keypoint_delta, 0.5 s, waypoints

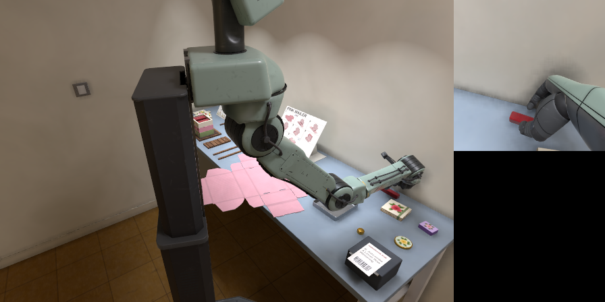R 706 772 959, -17 91 37, 92 0 40, 18, tips 20 30 149, 20 82 150, 8 52 90, -13 49 80. Base. Camera 824, -2 50 86, 100 5 0

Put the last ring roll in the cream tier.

R501526500497501498505500502t500500500i500500500m500501500r500500500
